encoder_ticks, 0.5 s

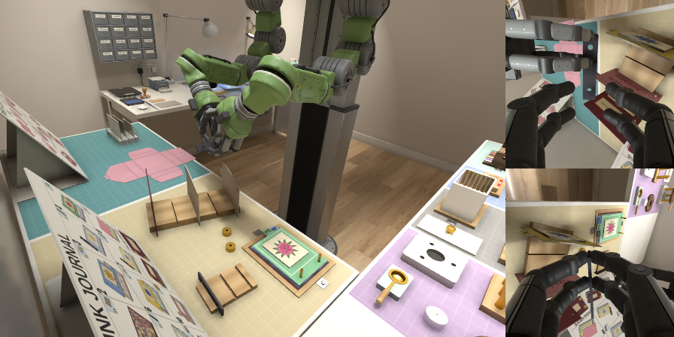R joints -13 -22 66 62 74 -104 -42, 481 65 190, 11 70 -70, -7 71 70, 0, tips 18 -8 146, 18 7 146, -18 8 146, -18 -7 147. L joints 12 -9 74 37 94 -130 -46, 537 112 228, 7 -71 -70, 7 71 -70, 35, tips 18 26 147, 18 -26 147, -18 -26 147, -18 26 147. Torso joints 790. Base. Camera 916 656 518, -60 -63 -49, -74 67 5
1899,1796,2793,2751,2890,868,1574,0,18,-8,146,18,7,146,-18,8,146,-18,-7,147,2184,1950,2892,2471,3114,569,1522,35,18,26,147,18,-26,147,-18,-26,147,-18,26,147,790,0,0,2048

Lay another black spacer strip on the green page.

1899,1796,2794,2751,2890,868,1575,0,18,4,140,18,-11,137,-18,-10,136,-18,14,136,2161,1929,2864,2510,3070,633,1487,36,18,26,147,18,-26,147,-18,-26,147,-18,26,147,790,0,0,2048
